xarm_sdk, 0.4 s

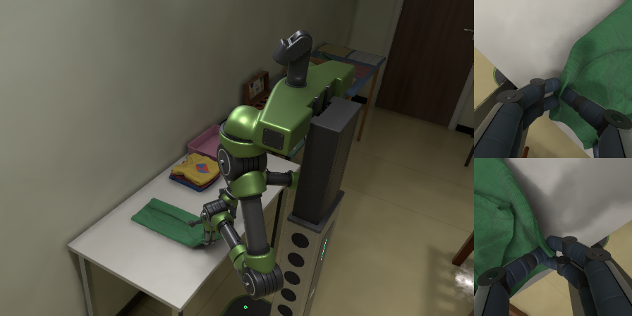R 256 -44 66, 1 0 -100, -56 -83 0, 0, tips 0 -13 143, 12 1 145, -12 -7 143. L 258 92 67, 1 0 -100, 72 -69 1, 0, tips 0 17 144, 12 0 146, -12 1 144. Base. Camera -401 1190 1328, 38 -74 -55, -86 -50 8
right.set_servo_cartesian([256.3, -43.7, 65.7, -179.7, -0.4, -33.9])
right.set_gripper_position(0)
right.move_thumb(0.0, -12.7, 143.0)
right.move_index(11.5, 0.6, 145.1)
right.move_middle(-11.5, -7.2, 143.1)
left.set_servo_cartesian([257.8, 92.3, 66.8, 179.5, -0.6, 46.4])
left.set_gripper_position(0)
left.move_thumb(0.0, 17.0, 143.9)
left.move_index(11.5, 0.2, 145.7)
left.move_middle(-11.5, 1.0, 144.2)
base.move(0.0, 0.0, 0.0)

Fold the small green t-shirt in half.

right.set_servo_cartesian([285.3, -43.0, 115.6, -181.6, 1.7, -35.8])
right.move_thumb(0.0, 4.4, 135.0)
right.move_index(11.5, -13.8, 137.9)
right.move_middle(-11.5, -17.4, 136.5)
left.set_servo_cartesian([286.5, 93.0, 116.5, 181.9, 1.3, 47.7])
left.move_thumb(0.0, -3.8, 134.3)
left.move_index(11.5, 15.7, 136.6)
left.move_middle(-11.5, 14.1, 137.1)
base.move(0.0, 0.1, 0.0)
